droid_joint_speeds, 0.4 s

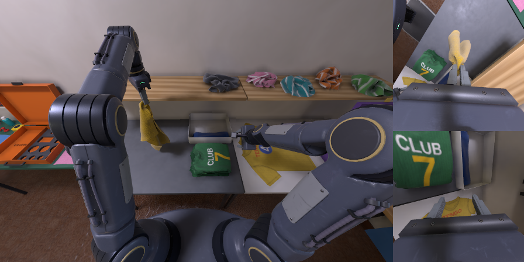R joints -36 19 -46 121 35 10 -135, 490 -228 220, 57 11 -81, 82 1 57, 66. L joints -35 36 -50 52 8 100 121, 531 224 436, 0 0 -100, 79 61 0, 7. Torso joints 519. Base. Head 0 48. Camera 52 0 772, 67 0 -74, 0 -100 0

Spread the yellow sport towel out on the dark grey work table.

[0.00, 0.00, 0.00, 0.00, 0.00, 0.00, 0.00, 0.40, -0.08, -0.26, -0.08, 0.57, -0.16, -0.37, -0.14, 0.96, 0.000, 0.000, 0.000, 0.000, 0.00, 0.00]
